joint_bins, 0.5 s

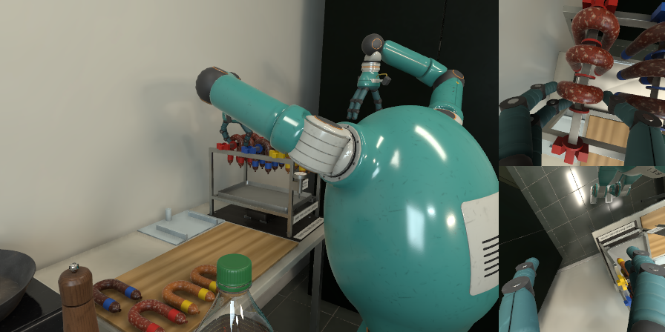R joints 122 91 -65 115 127 -111 -30, 330 -278 402, 0 0 -100, 0 100 0, 126, tips 0 -75 146, 12 74 147, -12 74 147. L joints 120 48 -93 69 -65 65 -107, 636 72 291, 28 -29 -91, -86 -51 -10, 52, tips 0 38 145, 12 -42 147, -12 -21 144. Torso joints 461. Base. Camera -476 757 504, 81 -54 -23, -55 -83 1

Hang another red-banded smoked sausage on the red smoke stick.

128 128 128 128 128 128 128 255 128 128 128 128 128 128 128 128 128 129 126 126 129 125 128 129 76 128 128 128 128 128 128 128 128 128 128 128 128 128
